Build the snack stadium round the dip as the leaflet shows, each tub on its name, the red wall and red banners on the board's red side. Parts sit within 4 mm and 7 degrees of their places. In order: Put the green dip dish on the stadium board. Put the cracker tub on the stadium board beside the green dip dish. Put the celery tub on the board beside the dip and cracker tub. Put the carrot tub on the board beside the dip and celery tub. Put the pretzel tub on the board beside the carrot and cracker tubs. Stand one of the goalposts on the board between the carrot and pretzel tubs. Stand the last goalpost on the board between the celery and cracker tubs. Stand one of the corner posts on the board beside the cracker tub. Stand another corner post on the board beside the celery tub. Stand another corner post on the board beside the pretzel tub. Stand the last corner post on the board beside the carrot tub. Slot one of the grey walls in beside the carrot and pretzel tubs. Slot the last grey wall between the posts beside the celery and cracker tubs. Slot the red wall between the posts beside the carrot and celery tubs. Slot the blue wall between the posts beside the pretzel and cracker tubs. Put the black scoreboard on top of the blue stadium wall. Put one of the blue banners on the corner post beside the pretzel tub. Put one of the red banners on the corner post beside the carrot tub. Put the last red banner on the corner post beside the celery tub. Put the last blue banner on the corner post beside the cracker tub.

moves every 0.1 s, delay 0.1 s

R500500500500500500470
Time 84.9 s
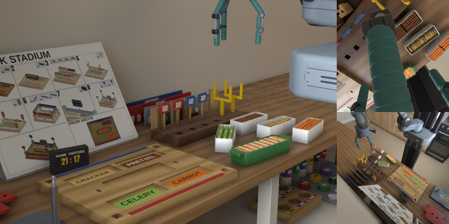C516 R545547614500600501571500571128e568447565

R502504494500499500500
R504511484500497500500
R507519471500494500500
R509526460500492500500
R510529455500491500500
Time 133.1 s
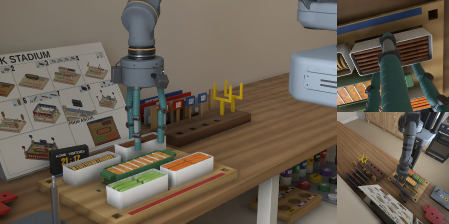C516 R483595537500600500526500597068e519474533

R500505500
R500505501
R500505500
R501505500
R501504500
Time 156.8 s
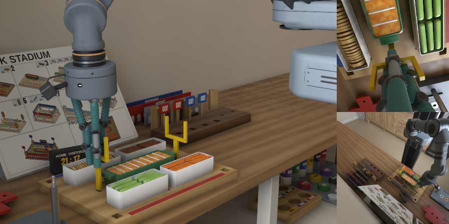C516 R462590491501600503597500474013e502475497

R500505500
R500505500
R500505500
R500504500
R500504500
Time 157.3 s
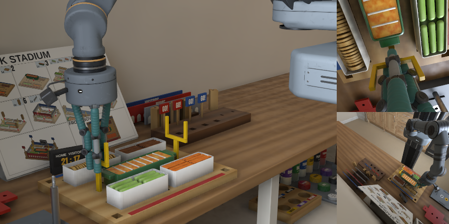C516 R462593491501600503597500474013e501477497

R500503500
hold
hold
R500501500501500500510
hold
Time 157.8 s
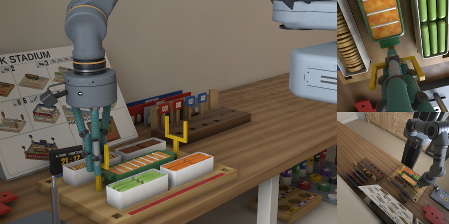C516 R462594491501600503597500474013e501478497

R500500500500500500515
hold
hold
hold
hold
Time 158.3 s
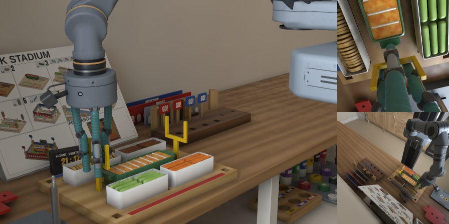C516 R462594491501600504597500474030e501478497

hold
hold
hold
hold
hold
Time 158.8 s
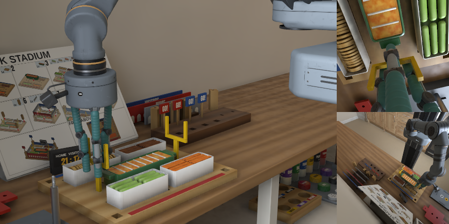C516 R462594491501600504597500474030e501478497

hold
hold
hold
hold
hold
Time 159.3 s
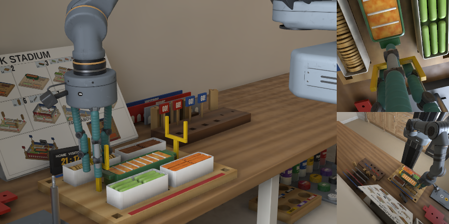C516 R462594491501600504597500474030e501478497

hold
hold
hold
R500488499
R500474499
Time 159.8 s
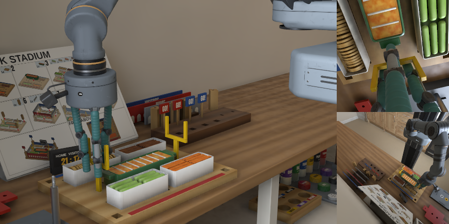C516 R462592491501600504597500474030e501476497

R500460498
R500454500500499500511
R502460508500496500500
R505472520500493499500
R508486535500488499500
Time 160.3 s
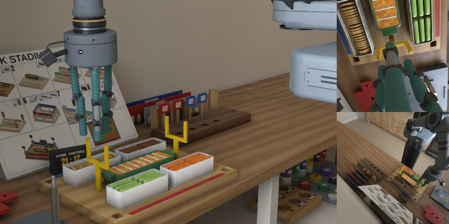C516 R462573493500600504598501478040e508465498

R511497547499483499500
R514502552499481499500
R514503553499481499500
R513503552499481499500
R514503552500481499500
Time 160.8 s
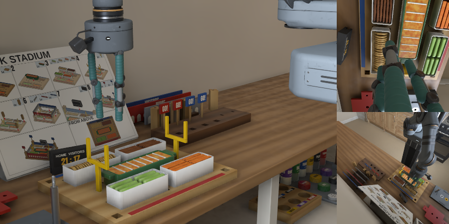C516 R469572519500600503599499510040e513461515

R514503551500481500500
R513503552499481500500
R513503552499481499500
R513503551500481500500
R513502552500481500500
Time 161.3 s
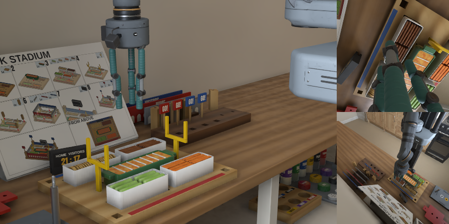C516 R476573547500600501589499545041e519462533

R514502551500481500500
R514503552500481500500
R513503552500481500500
R513503552500481500500
R513503552500481500500
